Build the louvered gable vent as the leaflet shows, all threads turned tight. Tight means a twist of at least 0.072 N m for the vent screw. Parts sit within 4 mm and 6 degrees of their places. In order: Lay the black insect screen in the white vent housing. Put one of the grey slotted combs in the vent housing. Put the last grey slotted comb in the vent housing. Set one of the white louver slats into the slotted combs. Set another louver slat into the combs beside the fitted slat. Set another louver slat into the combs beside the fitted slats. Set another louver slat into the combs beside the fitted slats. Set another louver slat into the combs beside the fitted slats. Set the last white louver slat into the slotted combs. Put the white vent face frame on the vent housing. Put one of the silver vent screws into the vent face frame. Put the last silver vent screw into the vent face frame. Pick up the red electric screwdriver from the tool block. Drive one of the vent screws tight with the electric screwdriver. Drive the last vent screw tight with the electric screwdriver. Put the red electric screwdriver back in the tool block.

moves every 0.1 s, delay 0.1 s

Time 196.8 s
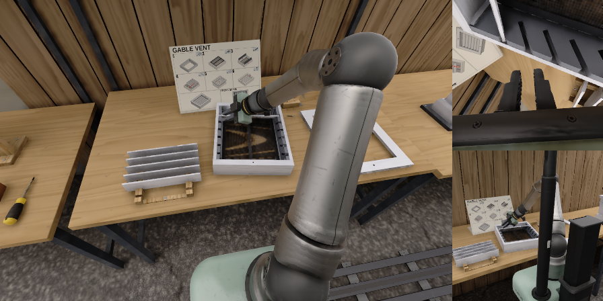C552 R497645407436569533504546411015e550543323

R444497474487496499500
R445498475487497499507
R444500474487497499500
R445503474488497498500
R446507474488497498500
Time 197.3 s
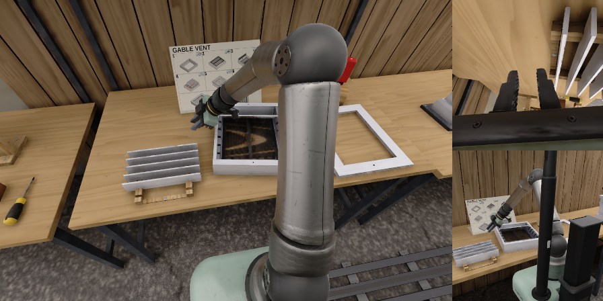C552 R466644393436576511510523403022e530541323

R447509475488497498500
R454513478489497498500
R463515482491498499500
R477515489495499499500
R490514495498500500500
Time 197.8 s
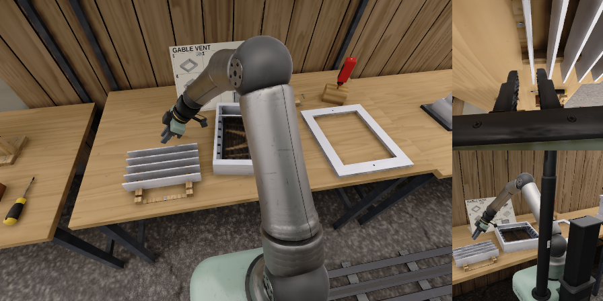C552 R439650381439579492516502401022e514547327

R497508499
R500503500500500500500
hold
hold
R500500501
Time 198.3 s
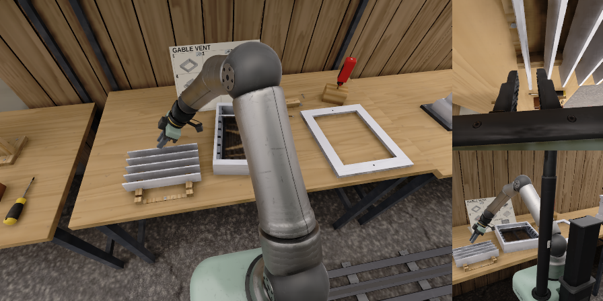C552 R437654379439579490516500401022e512549328

hold
R500505500
R500513500
R500518500
R500518500
R500513500
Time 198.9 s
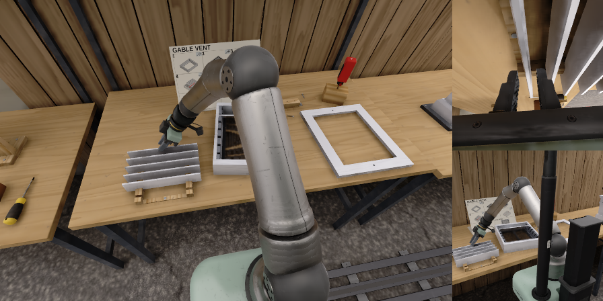C552 R437659379439579490516500401022e512552331

hold
R500501500
R500500500500499500478
hold
hold
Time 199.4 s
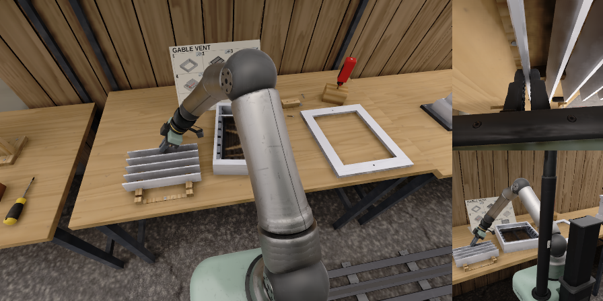C552 R436662379439579489517500401006e512554333

hold
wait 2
R500491500
R500481500
R500467500
R504459501501501500500
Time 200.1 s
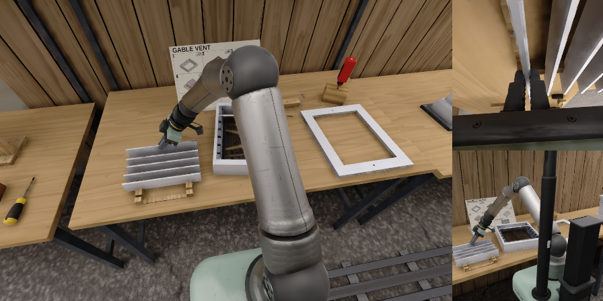C552 R437656379439579489517500401006e512551331

R522464505505501501500
R541476510509502501500
R553489514511503502500
R556497514512503502500
R558500514513503501500
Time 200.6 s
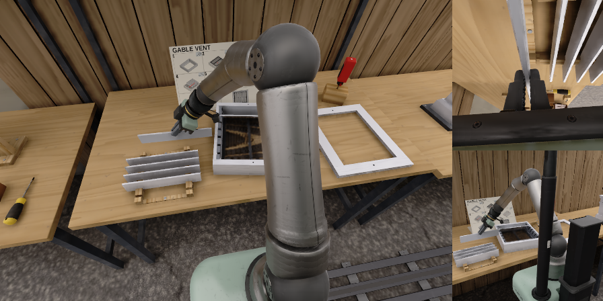C552 R458643385437578506512517402006e526538319

R558500514513503501500
R558500514513503501500
R558501515513503501500
R558500514513503501500
R557500514513503502500e538502494
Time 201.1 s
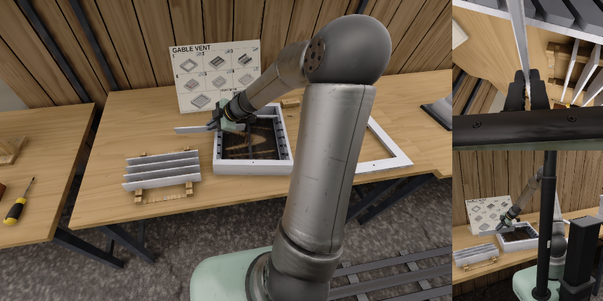C552 R487643392437573526506538408006e541535316

R557499514513503502500
R557499514513503501500
R550500512511502501500
R543501511509502501500
R532504511507502501500
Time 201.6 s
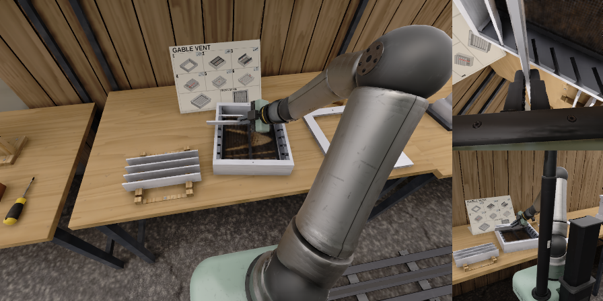C552 R517642399437563545500558419006e559537312

R522508511505501501500
R512510512503500500500
R505510511
R501507506
R500502502501501500500
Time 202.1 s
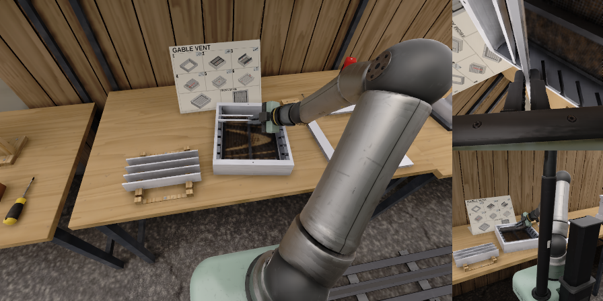C552 R526647404437560550499564423006e567543316

hold
R500500500500500500500
R500500500
hold
hold
R500503502
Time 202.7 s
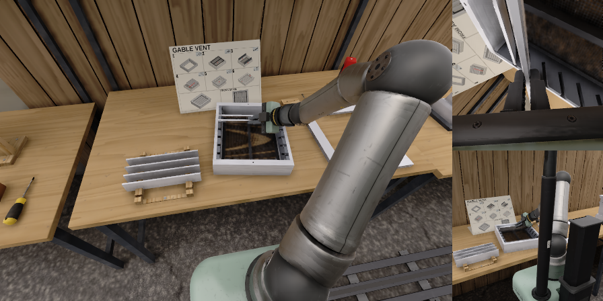C552 R526647404437559550499564423006e567543316

R500505504
R501504504
R502502502
R501503503500501499500
R500506505
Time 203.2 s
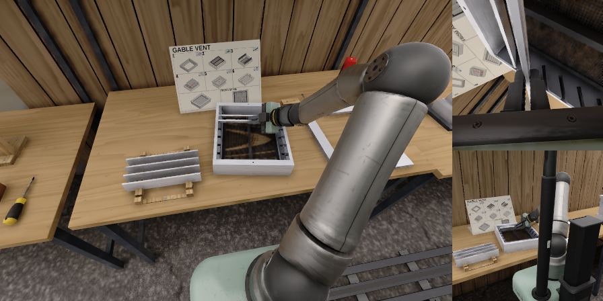C552 R526649406437559550499564423006e568545318

R499510508500501499500
R500513511
R499515513
R499517514
R500515513
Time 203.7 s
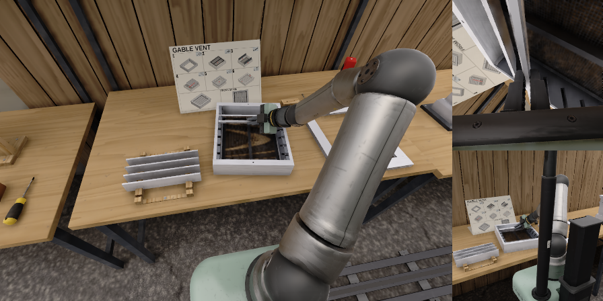C552 R526654411439560551499564423006e569550323

R501511510
R500506505
hold
hold
hold
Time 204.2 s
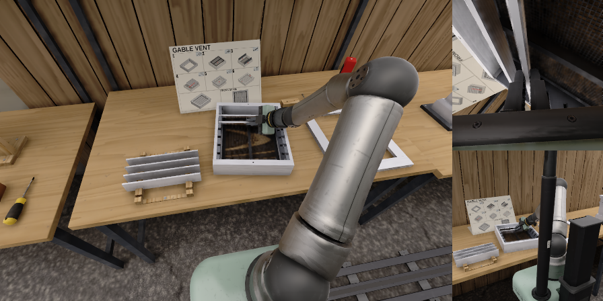C552 R526660415439560551499564423006e570555327

R500500500500500500510
R500500500500500500509
hold
hold
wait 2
R500493494
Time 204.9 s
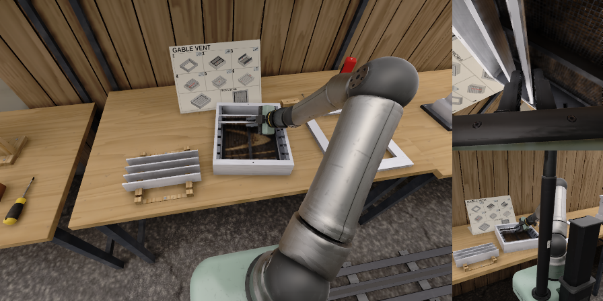C552 R526660415439560551499564423015e570555327

R498486488
R487480482497499500500
R474479478494498500500
R460480475491498500500
R451483475489497500500
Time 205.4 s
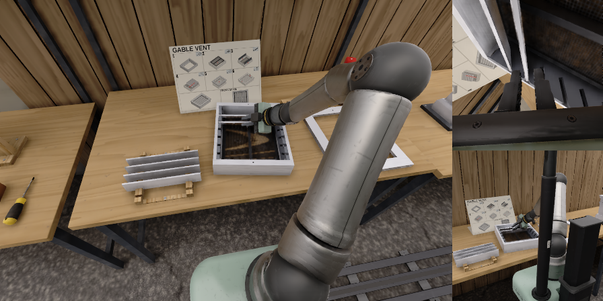C552 R518651406438563547500559419015e565546321

R446486476488496500500
R445489476487496500500
R445492476487497500500
R445494476488497499500
R446496475488496499500
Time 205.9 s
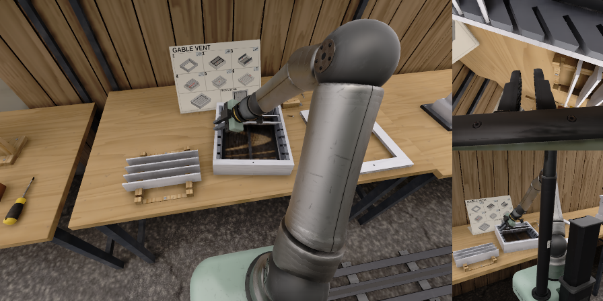C552 R488644393436572527505539408015e545537317

R445498475487496499507
R445501475487497499500
R445504475487497498500
R446507475487497498500
R448509477488498498500
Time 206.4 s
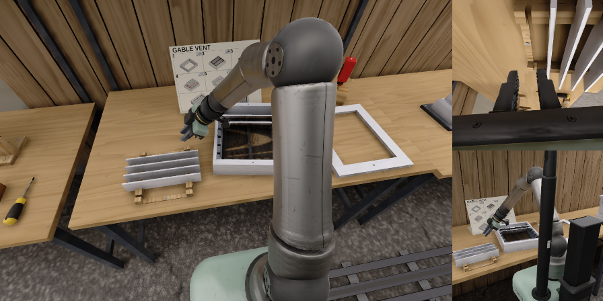C552 R454645378437578502513513402022e524538319

R455512479490498498500
R464515483492498499500
R478516490495499499500
R491514496497499500500
R497508499
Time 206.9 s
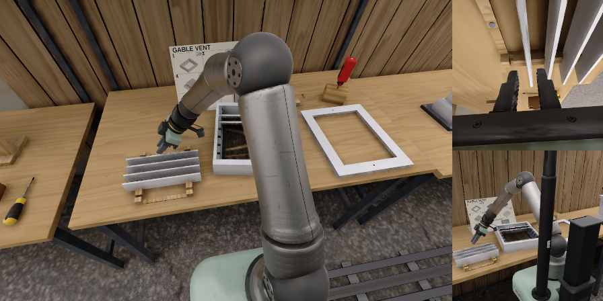C552 R438652370440579490516500401022e514543323

R500502500500500500500
R500499500
hold
hold
hold
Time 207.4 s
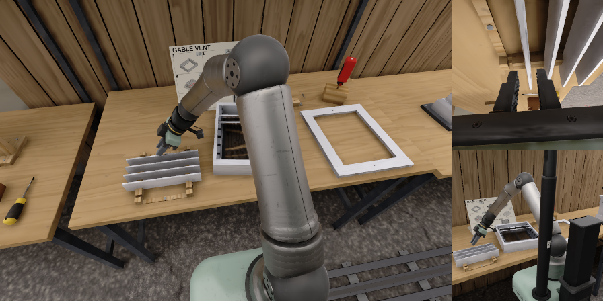C552 R438653370439579490516500401022e513545325

R501500500
hold
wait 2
R500508500
R500517500
R500520500
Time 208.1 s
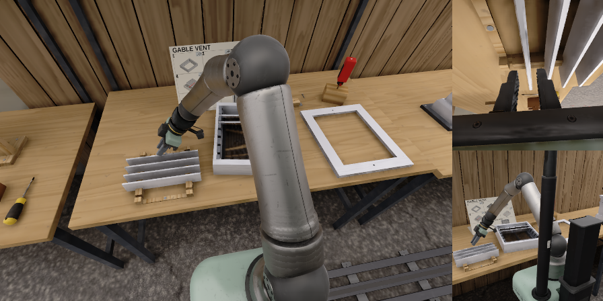C552 R438655371439579490516500401022e513545325

R500517500
R500509500
R500503500
hold
hold
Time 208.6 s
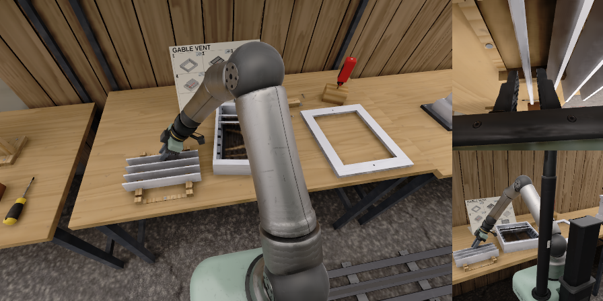C552 R438662371439579490516500401022e513549329

R500500500500501500478
hold
hold
hold
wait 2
R500490500
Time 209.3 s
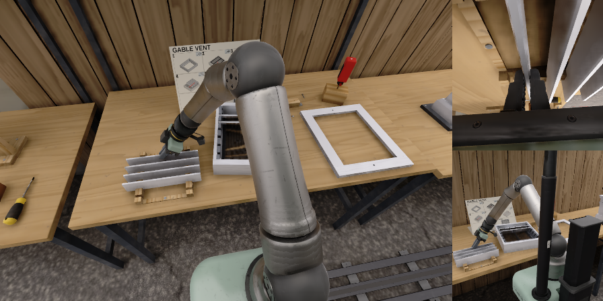C552 R438662370439579490516500401006e513549329

R500478500
R502463500501500500500
R507455502502500500500
R529465506506501501500
R551482511511503502500
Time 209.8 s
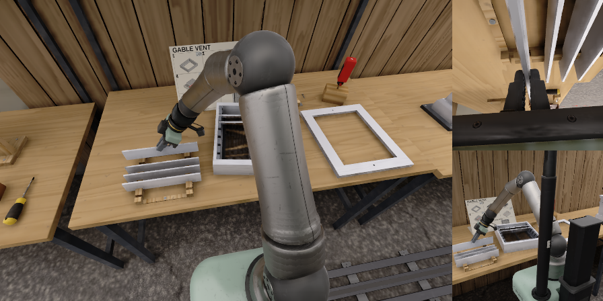C552 R440647371439579492516501401006e515541321

R562493515514503502500
R562498514514503501500
R562501514514503501500
R563500514515503502500
R563500514514503502500
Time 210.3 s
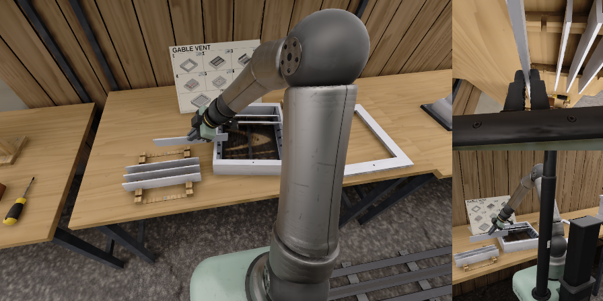C552 R471642378437576514510526404006e533532311

R563500515514504501500
R563500515515504501500
R562499514515503501500
R557500512513502501500e530505497
R551500512512502501500
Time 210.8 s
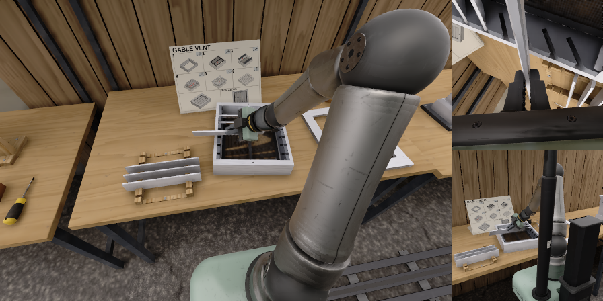C552 R506642385437567539502552414006e550532307

R540503512509502501500
R527507512506502501500
R514510512
R506511511502500500500
R502508507
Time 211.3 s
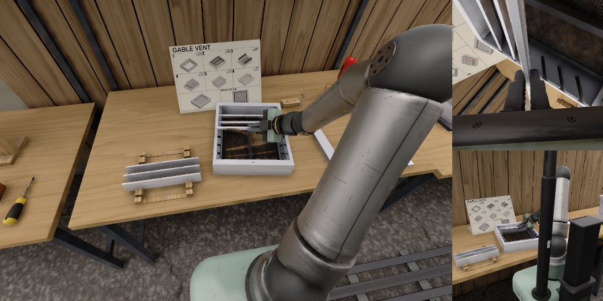C552 R525645392437559550498563423006e561536309

hold
hold
hold
R500502502
R500504504
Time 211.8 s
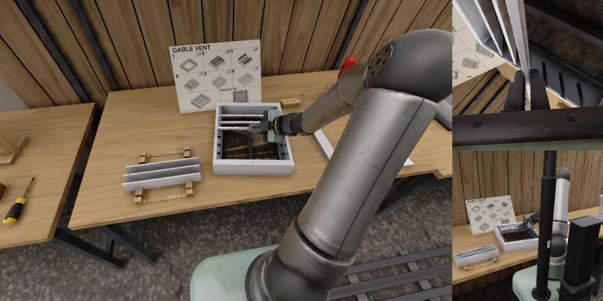C552 R526647393437559551499564423006e563538311

R501504503500501500500
R501502502
R500503503500501499500
R500506506500501499500
R500510508500501499500
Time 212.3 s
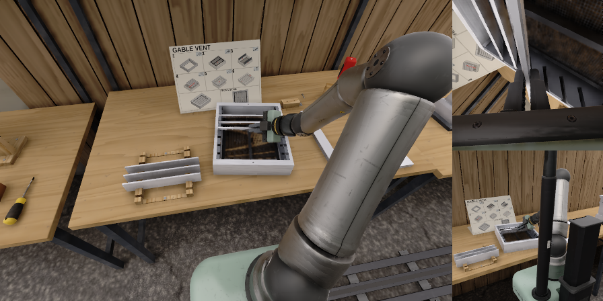C552 R526649395438560551498564423006e563540313

R500513510
R499515513
R500517514
R500515512
R500511510
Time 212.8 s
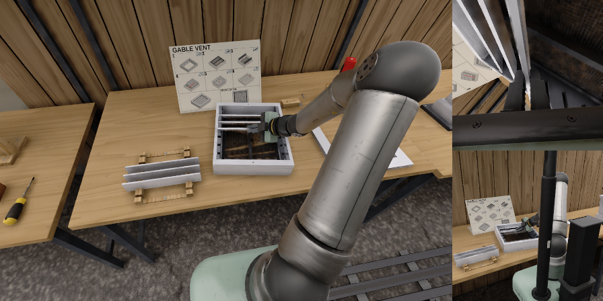C552 R526656401439560552498564423006e566546320

R500506506500501500500
hold
hold
R500499499500500500510
R500500500500500500509
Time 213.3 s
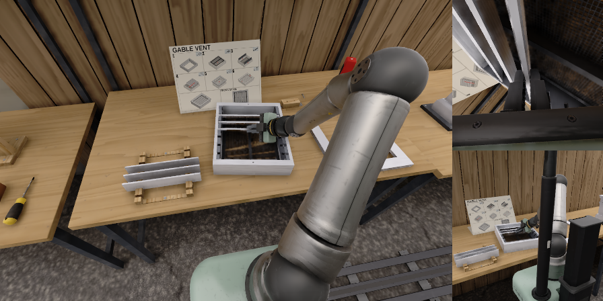C552 R526659404440560552498564423006e567549323

hold
hold
hold
hold
R500493494
R498486488
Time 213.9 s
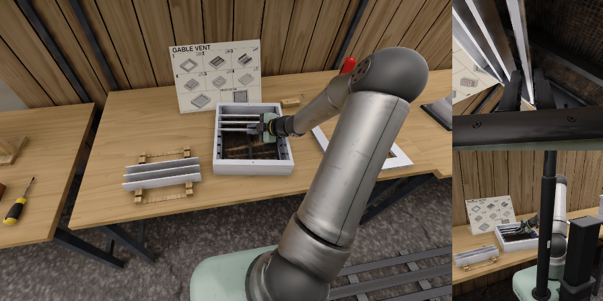C552 R526659404440560552498564423015e567549323

R488481482497499500500
R475479478494498500500
R461479477491497500500
R451482477489497500500
R447487477488496500500
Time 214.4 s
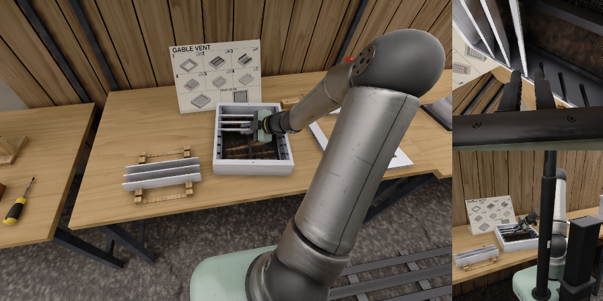C552 R515649394438564546500558418015e558538315

R446489476487496500500
R446492477487497500500
R445495477487497499500
R446497476487496499500
R446498476487496499507
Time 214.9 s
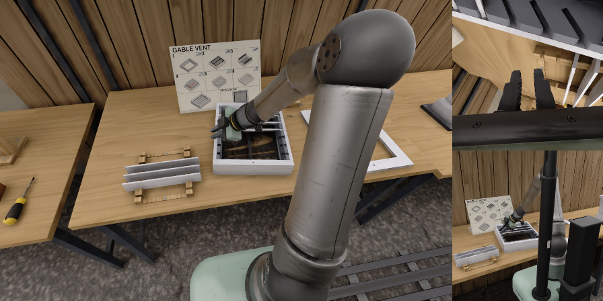C552 R486644382436573525506537407015e541532311

R446500477487497499500
R446504477487497499500
R446507477487497498500
R448510477488497498500
R456513480490498498500
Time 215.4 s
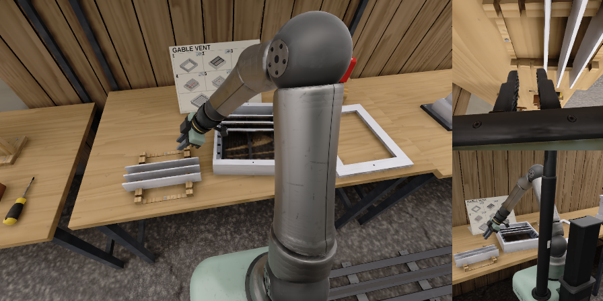C552 R456645369438578502513513402022e525534314

R466515485492498499500
R479515491495499500500
R491514496497500500500
R497507499
R499502500
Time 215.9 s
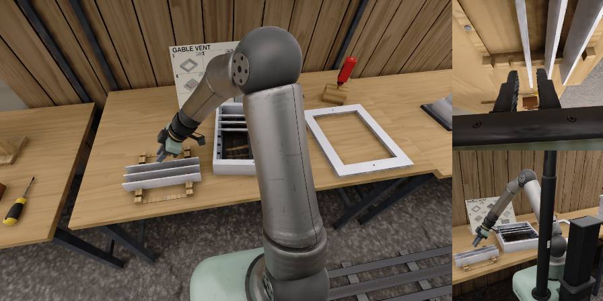C552 R440653362439579490516499401022e515541320

hold
hold
R500509500
R500518499501499500500
R500520500
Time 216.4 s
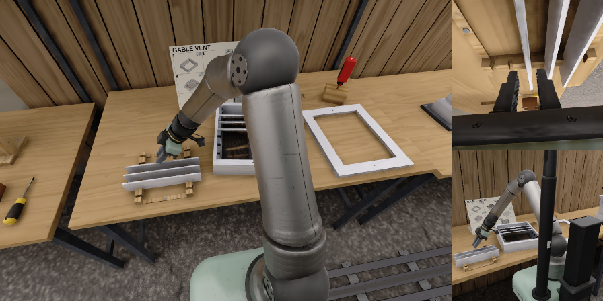C552 R439656362439579490516500401022e515543323

R500516500
R501509500
R501503500
hold
R500500500500500500478
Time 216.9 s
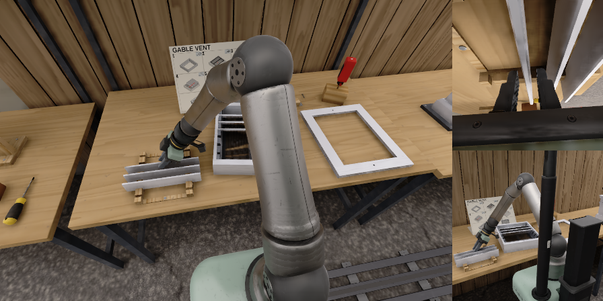C552 R440662361439579490517500401022e515546326

hold
hold
hold
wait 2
R500490500
R500478500
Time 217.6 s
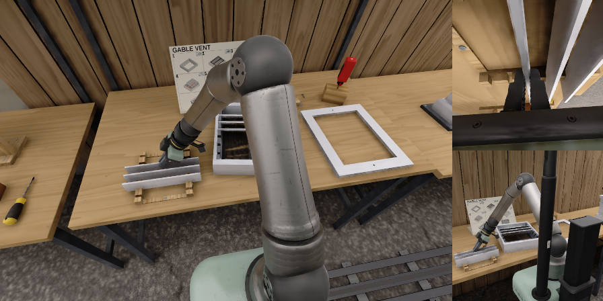C552 R440662361439579490517500401006e515546326

R501464500
R507456502501501500500
R527465506506502501500
R549481510511503501500
R560493513514503502500
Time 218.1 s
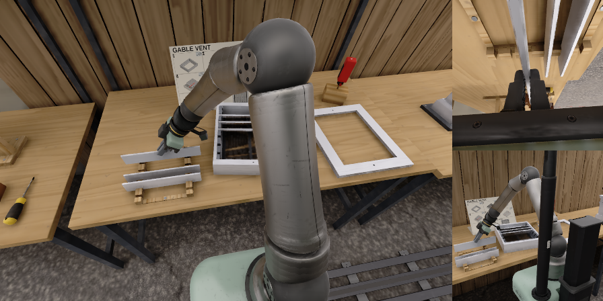C552 R445644363439579494515505401006e519535314

R562498512515503502500
R562500513514503501500
R562500513514503501500
R562501513515503501500
R562500513515503502500
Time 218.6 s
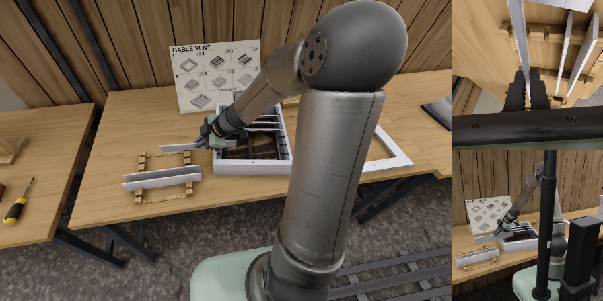C552 R479642369437575519508531405006e536529304

R562500513515503502500
R562500512514503501500
R557499511513503501500
R549500511512503501500
R538504511509502501500
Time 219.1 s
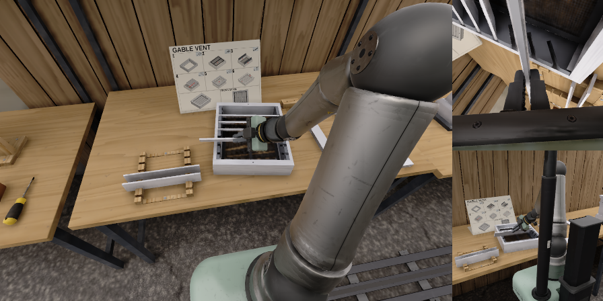C552 R512642376437565542501556417006e549529301

R526507512506502501500
R514510512504501500500
R507511511
R502507506
R500502502
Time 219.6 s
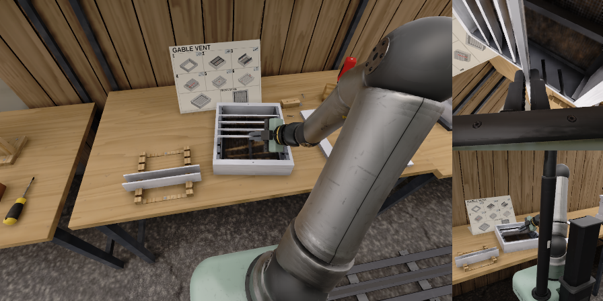C552 R525646382437559551499564423006e557533306

hold
hold
R500502502
R500505504500500501500
R501505504
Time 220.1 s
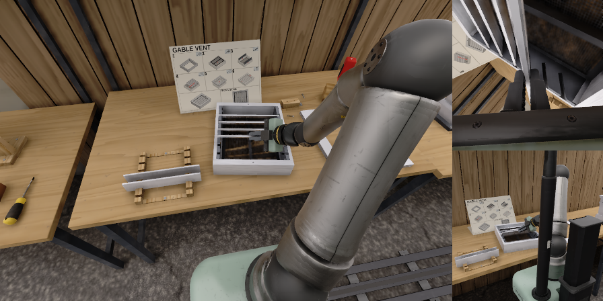C552 R525647383437559551499564423006e558534308

R502503502
R501503503500501499500
R500506505500502498500e503503503
R499509508
R500512510
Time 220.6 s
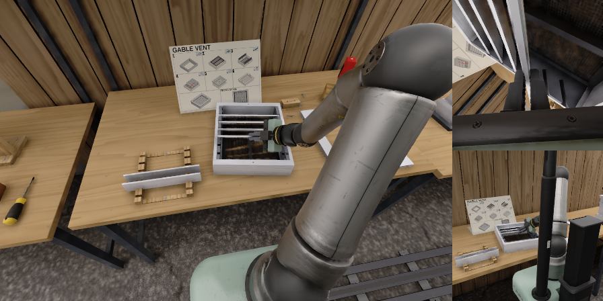C552 R526650385439560552498564423006e560536310

R499515513
R500517514
R500515513
R500511510
R500506505
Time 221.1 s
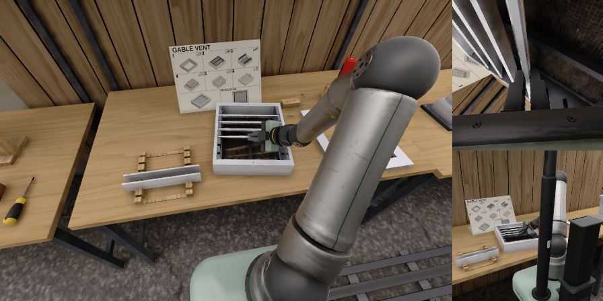C552 R525658392439560551498564423006e563543318

hold
hold
hold
R500500500500500500510
R500500500500500500509
hold
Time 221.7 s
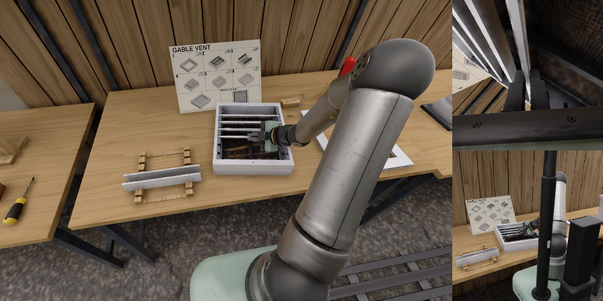C552 R526659393439560552498564423016e563544320

hold
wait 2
R500493494
R497486488499500499500
R487481482497500498500
R475479479495499498500
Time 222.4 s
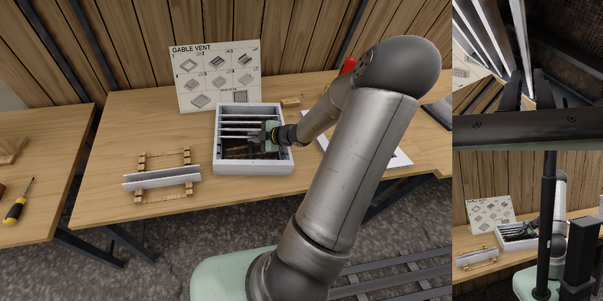C552 R525656391439561551499564423015e562541317

R462480478492499497500
R453483478489498495500
R447487478487498495500
R447489478487498495500
R447492478488498495500
